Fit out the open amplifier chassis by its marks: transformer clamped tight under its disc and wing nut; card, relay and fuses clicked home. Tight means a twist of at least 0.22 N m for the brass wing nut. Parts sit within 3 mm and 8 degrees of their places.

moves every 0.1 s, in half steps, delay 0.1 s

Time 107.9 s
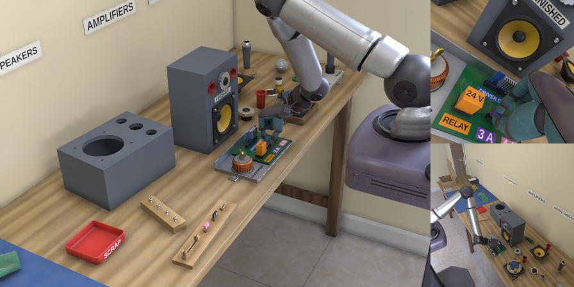C531 R528716615493600505419492558000t515540624i517554625m506545563r490543556l478542551e526592563

R501506492511500495500r500501500
R500508490518500490500t504526488i504473486m500500499
R499508488518500487500i505474486
R500508493513500491500
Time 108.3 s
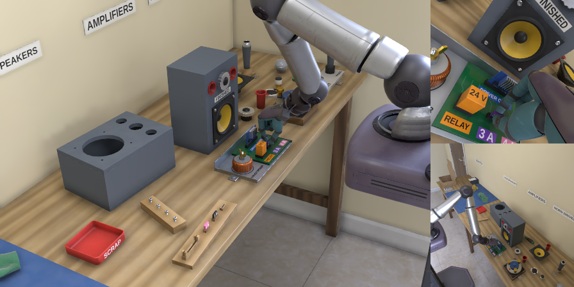C531 R528716614496599511419490558000t515541624i516554625m506545563r490543556l478541551e524593560

R503508498502500499500
R507510503489500505500
R509510509475500513500
R511510512468500517500
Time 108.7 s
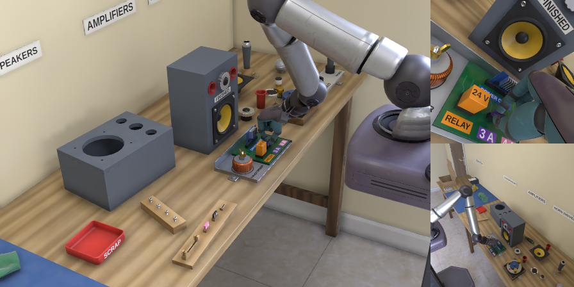C531 R528716614497599512419490558000t515541624i516554625m506545563r490543556l479541551e523594558

R512510511470500516500
R510510508476500512500
R508510504
hold
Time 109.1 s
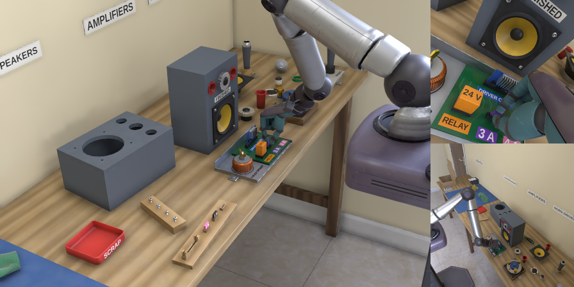C531 R529716615488599497420492559000t515541624i516554625m506545563r490543556l479541551e530593568

hold
hold
R501512492511500492500e476514476
R497512485524500486500e456518448
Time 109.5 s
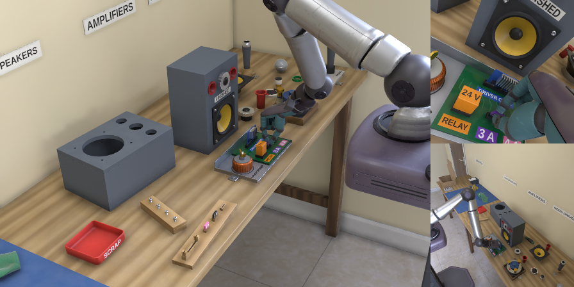C531 R529716615487599495420493559000t515541624i516554625m506545563r490543556l479541551e531593570

R494514477534498479500
R494514477534500479500
R497514482526500484500
R499512488
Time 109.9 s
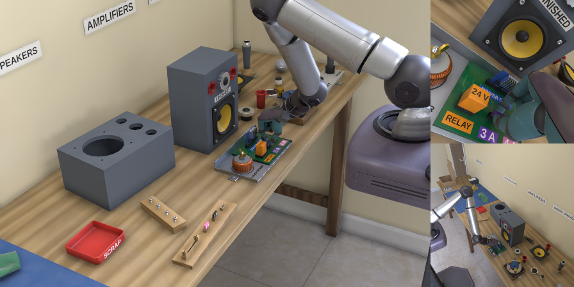C531 R528717614497599513419490558000t514541623i516554625m506545563r490543556l479541551e524594560

hold
hold
Rt507525488
hold
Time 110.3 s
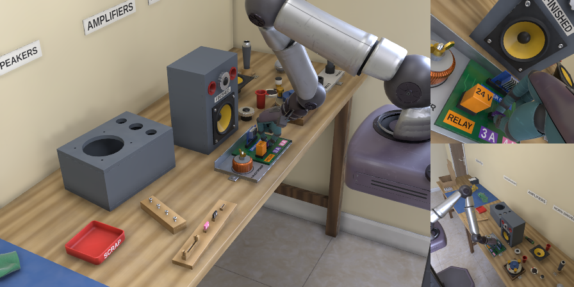C531 R528717614499599517419489558000t514541623i516554625m506545563r490543556l479541551e521595556

R503510498491498501500
R508510504480498509500
R511510512470500516500
R514510517465500520500
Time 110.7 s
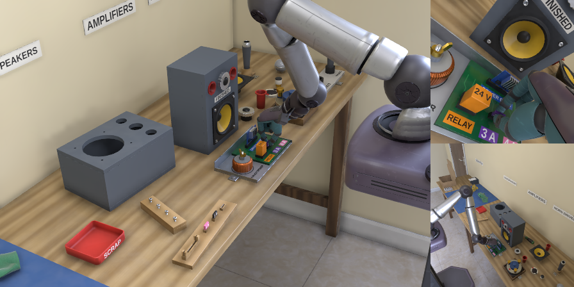C531 R528717614496599512419490558000t514541623i516555625m506545563r490543556l479541551e523595558

R513510515468500517500
R512510511
hold
R506510501496500501500
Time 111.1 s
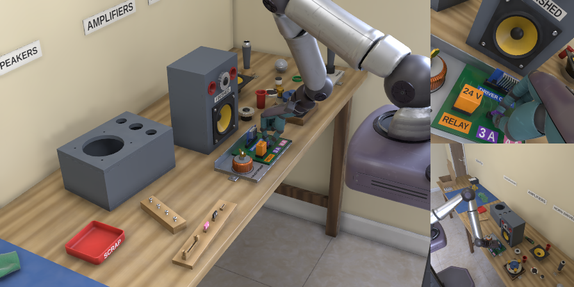C531 R529717615487599496420492559000t515541623i516554625m506545563r490543556l479541551e531593570

hold
hold
R500508493511500492500
R497510485525500483500
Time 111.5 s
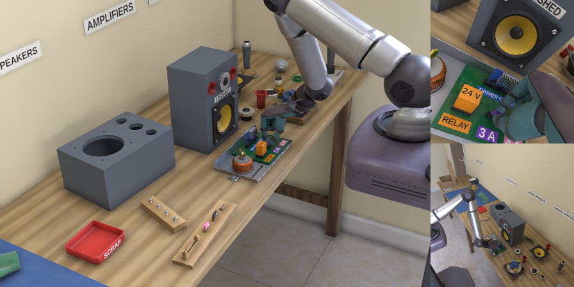C531 R529717615487599496420492559000t515541623i516554625m506545563r490543556l479541551e531593570

R492510479534500479500
R493510476535500477500
R495510482526500484500
hold
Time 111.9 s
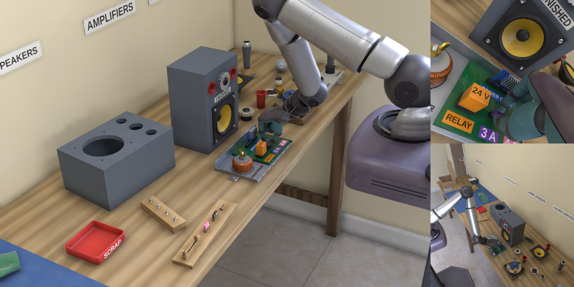C531 R528718614497599513419490558000t514541623i516555625m506545563r490543556l479541551e525594562

R501508492
Rt508525488
hold
hold
R504508499486498505500e516502530
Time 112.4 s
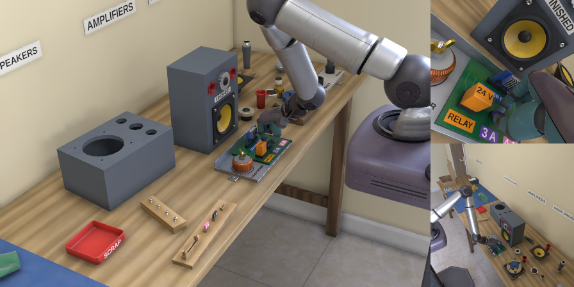C531 R528718614499598517419489558000t514541623i516555625m506545563r490543556l479541551e522595557

R509508509473498514500e537496562
R512510514464498518500
R513510515465500520500
R512510511473500514500
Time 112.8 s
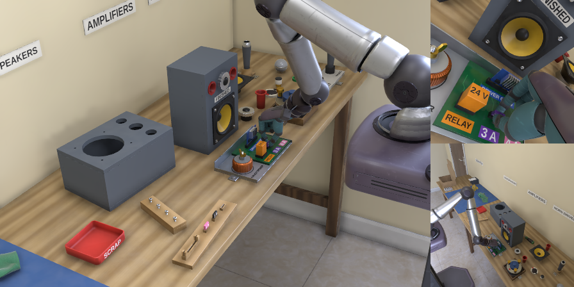C531 R528718615491600502419492558000t516541623i516554625m506545563r490543556l479541551e529594567

R509508506
R508508504
hold
hold
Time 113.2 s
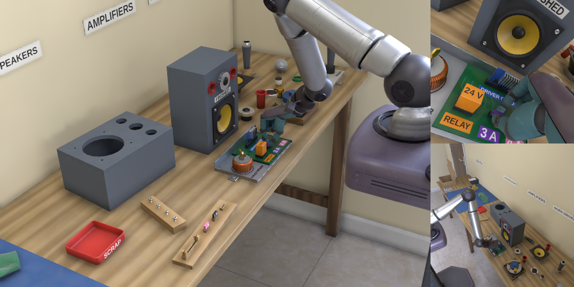C531 R529718615487599495419492559000t517541623i516554625m506545563r490543556l479541551e532593571

hold
R502506496510502493500t504525488
R499506488521502488500
R497506485526500484500
R498506487522500487500
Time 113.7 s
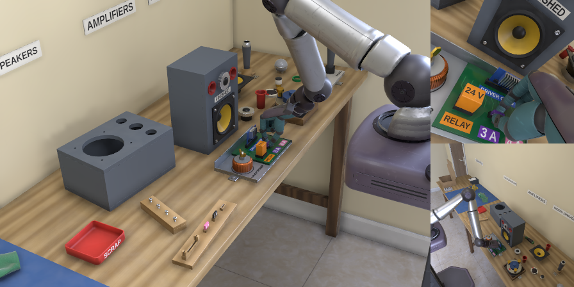C531 R529718615489599499420492559000t516541623i516554625m506545563r490543556l479541551e530593569

R500502493508500494500
R503498500496500501500t504519492i504479490
R502496503t501506498i501493497
Rt500499500i500501500
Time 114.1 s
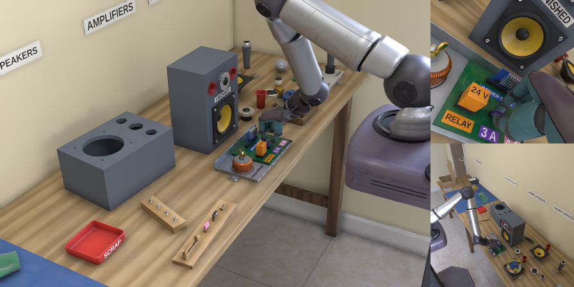C531 R528718614494600507419491558000t515541623i516555625m506545563r490543556l479541551e527593564

R502496499t500497500i500503500
R502494499t500497500i500503500
R502480499
R500460497
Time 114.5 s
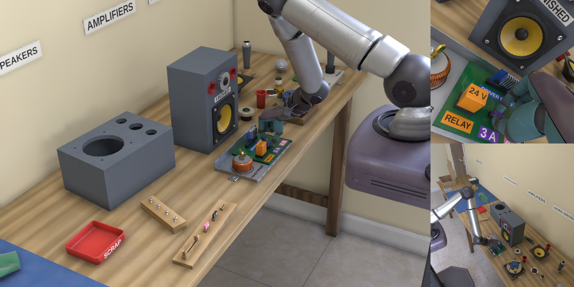C531 R528717614493600505419492558000t515538624i516558625m506545563r490543556l479541551e528592565

R495430486t500497500i499501500m500499505r500498503l500500503
R488410469499498498500t500497500i499502500m500499504r500499503l500499503
R471416437t500497500m500499508r500498506l501498506e520410420
R457438408499496498500t500498501m500500505r500499503l500498504e508426404
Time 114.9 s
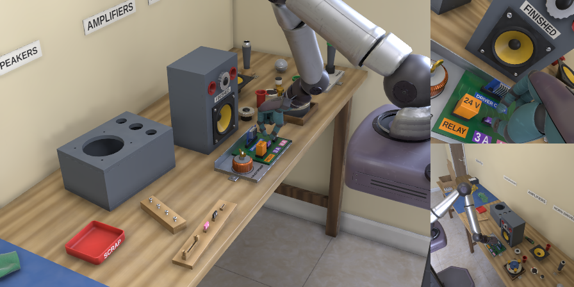C531 R527708613493600505419492558002t515535624i516559625m506544566r490542558l478541553e531583561

R444466383498496497500l500500503e492450395
R440484373498496497500m500500502r500500502l500500502e488466393
R439494369498496497500m500500502e486476390
R441498368498496497500m500500502r500500502e489482388
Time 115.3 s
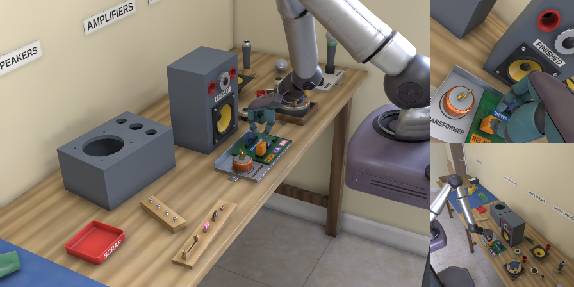C531 R519700596495600504418493557004t515533625i516561625m506544571r490541562l478540557e531572544

R441500368498496497500m500500502r500500502l500500501e494484387
R438500367498496497500m500500502r500500502e500486385
R439500369498496497500e506490383
R439498369497496500500r500499501l501500501e512494382
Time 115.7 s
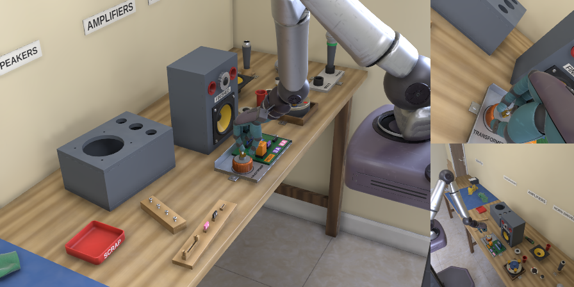C531 R509700574497600503417496555004t515533625i516561625m507544573r490541565l478539559e530569525

R439498369497496500500
R439498369499496498500
R439500369498496497500
R439500369498496497500
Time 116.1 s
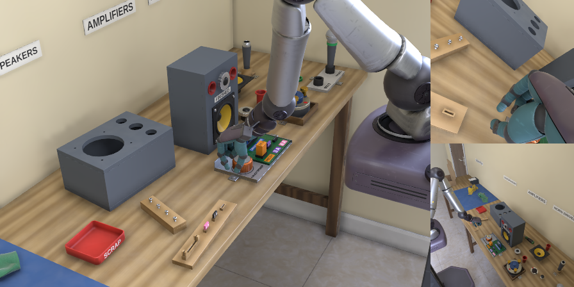C531 R498700552498600502415497553004t515533625i516561625m507544574r490540566l479539560e533569506

R441502371498496497500
R443506374
R452516394499496498500
R465524419
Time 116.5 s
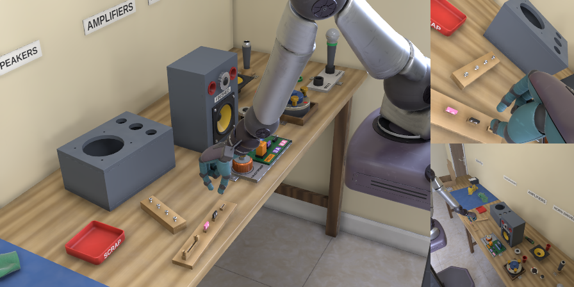C531 R487701528500600501414499551004t515533625i516561625m507544574r490540566l479539560e539572484

R479520453
hold
hold
R502500499
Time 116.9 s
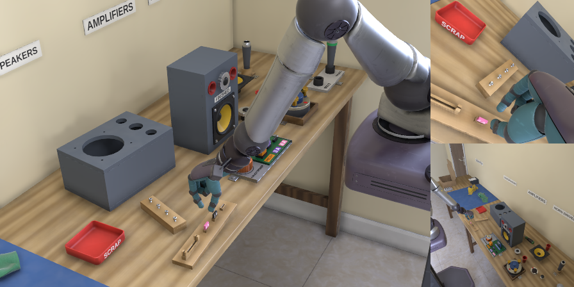C531 R483704520500600500414500550004t515533625i516561625m507544574r490540566l479539560e539575479

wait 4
R502498503
hold
hold
hold
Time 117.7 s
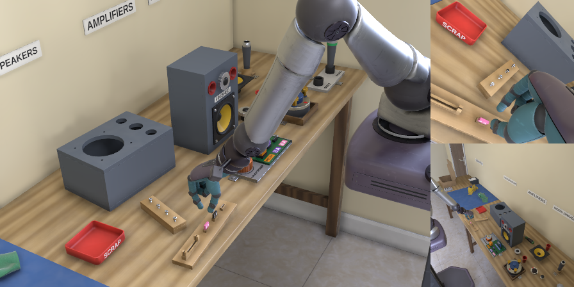C531 R483704520500600500414500550004t515533625i516561625m507544574r490540566l479539560e539575479

R504522502500498500500
R502544503500496500500
R502560503
R501558502e464552491
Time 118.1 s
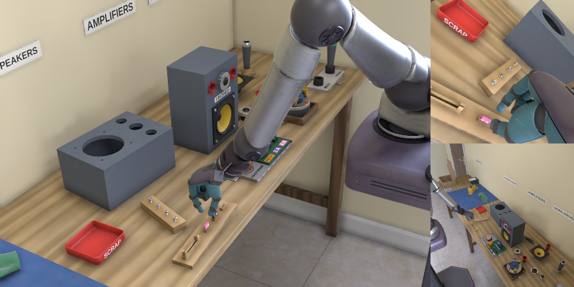C531 R483710520500600500413500549004t515533625i516561625m507544574r490540566l479539560e535580479

R503546500e473544490
R503532500t500505500i500497501e481532491
R504518499e489520495
R503510500i501495500e495512496
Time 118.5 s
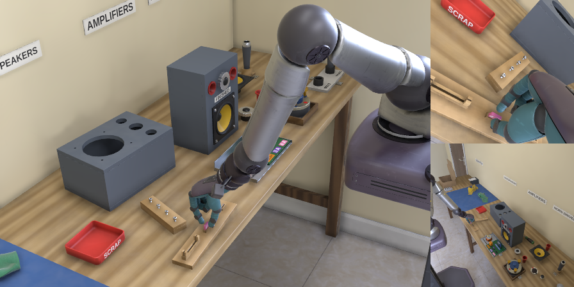C531 R483716520500600500413500549002t515535625i516560626m507544574r490540566l479539560e532585478

Rt500505499i501495499l500500499e499506498
Rt500501500i500498500l500499500
Ri500499500
hold
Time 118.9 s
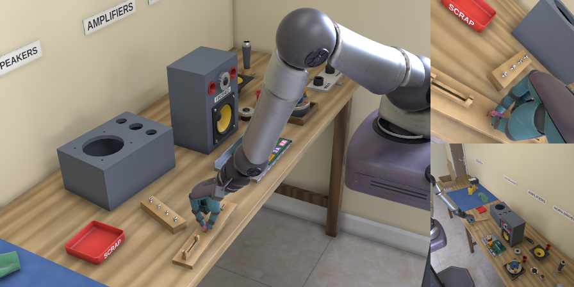C531 R483717520500600500413500549000t515538625i516557626m507544574r490540566l479539560e531586478

hold
Rl500501500
Rt500503499i500496499
Rt500508497i501492497m500500499r500501499l500501499
Rt501513496i502488496m500500497r500500497l501500497
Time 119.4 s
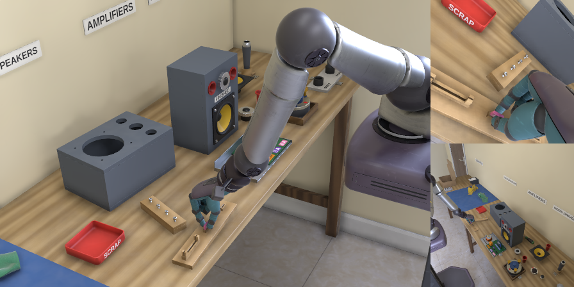C531 R483717520500600500413500549000t515538625i516555626m507544574r490540566l479539560e531586478

Rt501514495i502487495l501500497
Rm500500497r500500497
Rm500500497r500500497l501500497
Rt502512496m500500497r500500497
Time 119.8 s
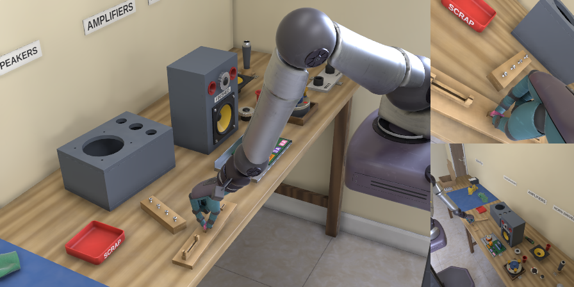C531 R483717520500600500413500549000t515540624i516555626m507544571r490540563l479539557e531586478

Rm500500497r500500497
Rm500500497r500500497l500500498
hold
Rm500500497r500501498l500500498
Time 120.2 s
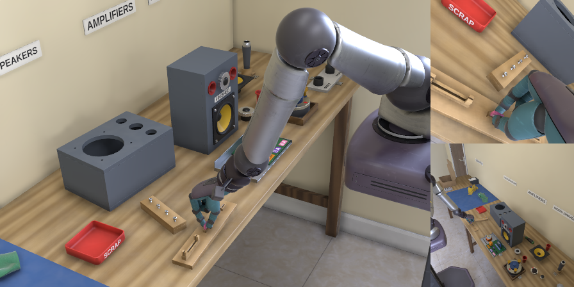C531 R483717520500600500413500549000t515540624i516555625m507544567r491540559l479539554e531586478

R503490500
R503476500
R503452505m500501498r499501499l500501499
R508426511
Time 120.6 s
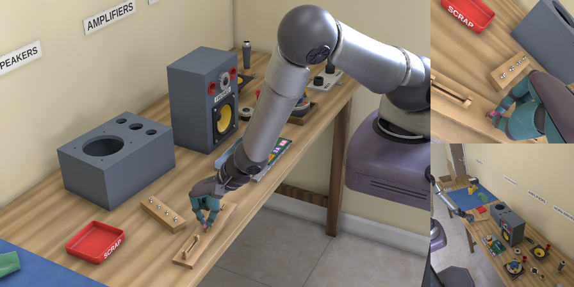C531 R483715520500600500413500549000t515540624i516555625m507544565r491541557l479539552e532585478

R520418535
R536426568500502500500r500501499l500501499e524428562
R550448599501504502500e504444583
R557470616500504503500e486462595
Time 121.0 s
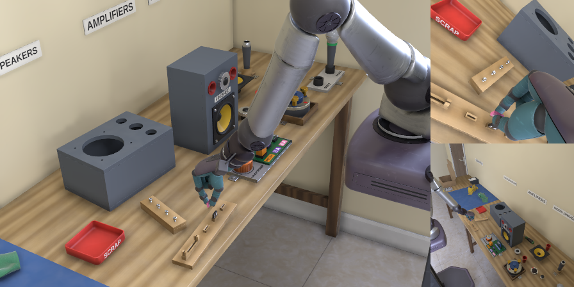C531 R487703527500600501413500549000t515540624i516555625m507545563r490542556l478541551e537574484

R562488623500504503500e476476605
R563496624
R563498624501504502500
R566498625501504502500
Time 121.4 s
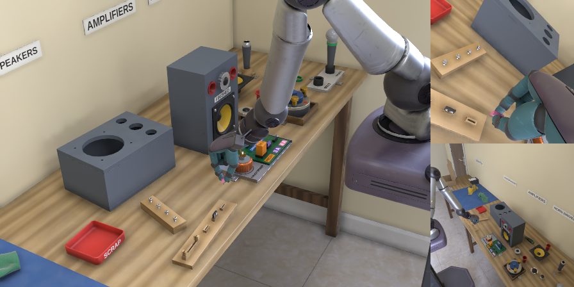C531 R496700547499600501414499551000t515540624i516555625m507545563r490542556l478541551e534568501

R566498625501504502500
R566500625501504502500e487504614
R564500626e493508612
R564500626501504502500e500512610
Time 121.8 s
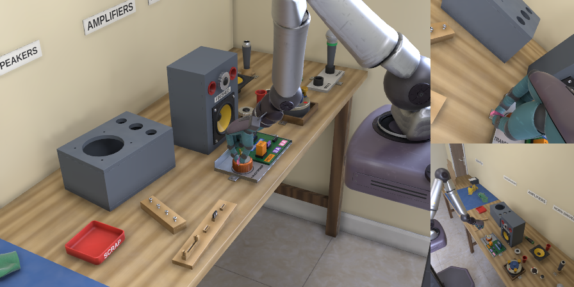C531 R506700568498600501415497553000t515540624i516555625m507545563r490542556l478541551e531568520

R564498626e510512611
R564498626501504502500e516512609
R566498625501504502500e520516605
R564500626502504503500e523518602
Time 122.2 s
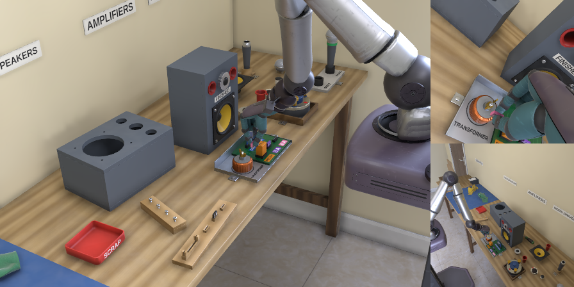C531 R516700589497600502416497555000t515540624i516555625m507545563r490542556l478541551e532570538

R564500626e525522598
R564502626501504502500e527526594
R562514620501504502500e521538593
R559532612501504502500e514556593
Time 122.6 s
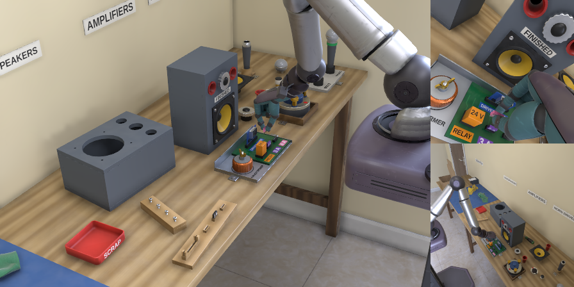C531 R527701612496600503418495556000t515540624i516555625m507545563r490542556l478541551e537574559

R549552590
R531564559501502502500
R517556527
R507534510
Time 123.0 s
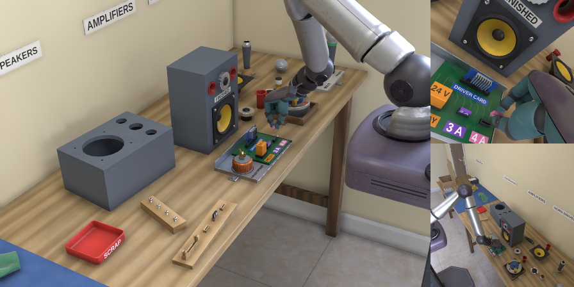C531 R534710624495600503418495557000t515540624i516555625m507545563r490542556l478541551e537585571

hold
hold
R502500499
hold
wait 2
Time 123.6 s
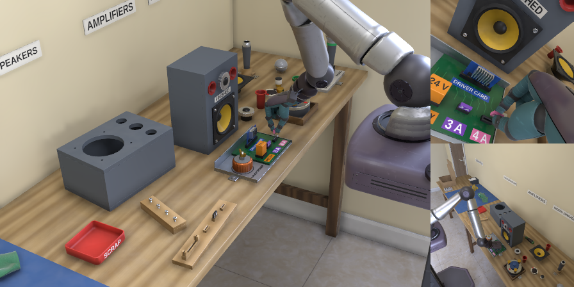C531 R534712625495600503418494557000t515540624i516555625m507545563r490542556l478541551e537587572

R500500497
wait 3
R502504496504500502500
R504508495505500504500
R504512495
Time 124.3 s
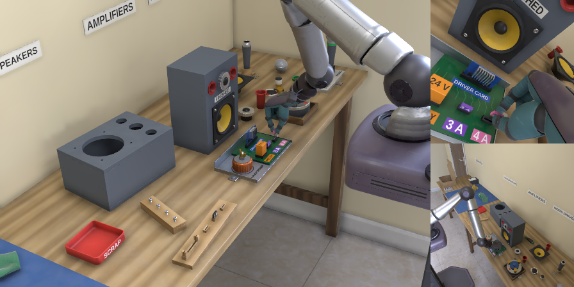C531 R534712625495600504418494557000t515540624i516555625m507545563r490542556l478541551e537587572

R502512499
R502512499
R500510500
R502508499
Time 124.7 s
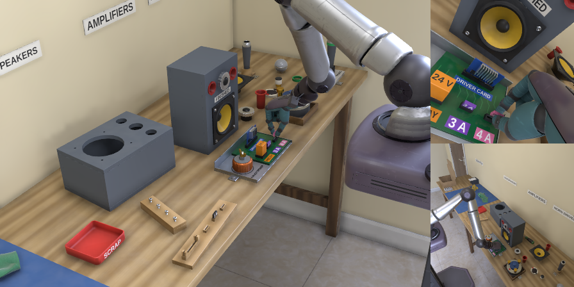C531 R534715624493600505418492557000t515540624i516555625m507545563r490542556l478541551e536590573

R502508499
hold
hold
hold
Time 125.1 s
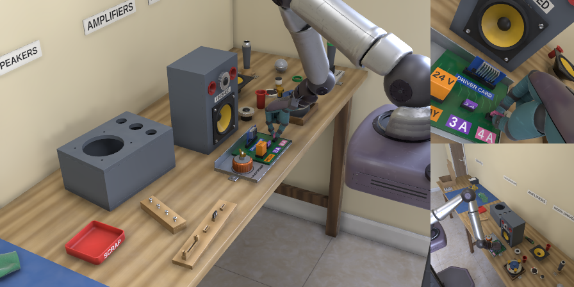C531 R534716624493600505418492557000t515540624i516555625m507545563r490542556l478541551e535591574

R503504498503500498500t503515494i503484493r500501500
R502504496505500497500t505524489i505476488l500500501
R501506492513500494500t505528487i506472486
R500508490518500490500l500501500
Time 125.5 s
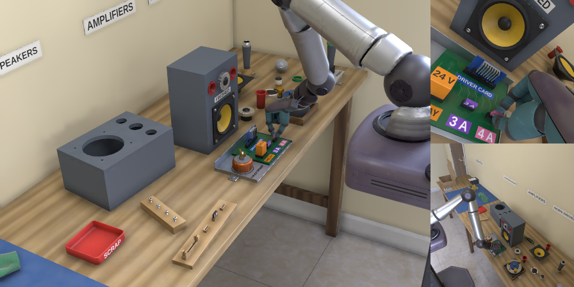C531 R534716624494600507418491557000t515540624i516554625m507545563r490543556l478541551e534591573

R498508490519500489500i506472485
R499508491513500491500
R502508496502500499500
R506508501489500505500
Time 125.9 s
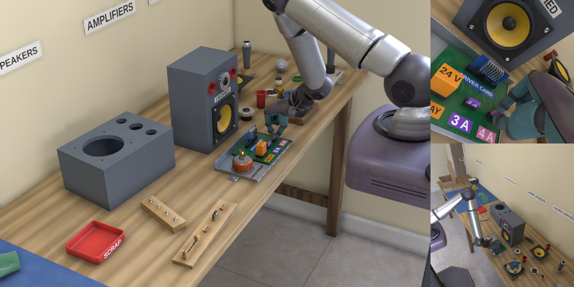C531 R534716624499599516418490556000t515541624i516554625m507545563r490543556l478542551e530592569

R509510509475500513500
R511510512468500517500e549504559
R512510511470500516500e545508554
R510510508476500512500
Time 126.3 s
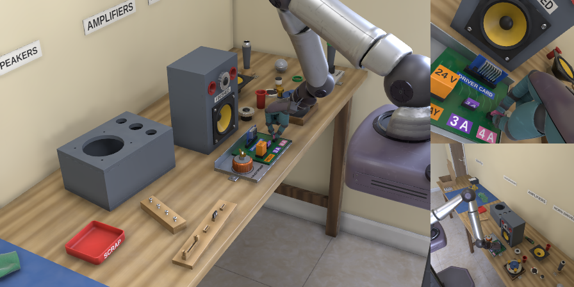C531 R534717624493600506419491557000t515541624i516554625m507545563r490543556l478542551e535592574

hold
hold
hold
hold
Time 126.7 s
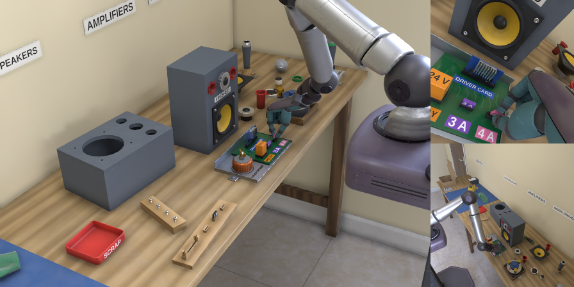C531 R534717625488599497419492558000t516541624i516554625m507545563r490543556l478542551e540592579

R500510490511500492500
R497512485524500486500
R492512479534500479500
R493514476534500479500
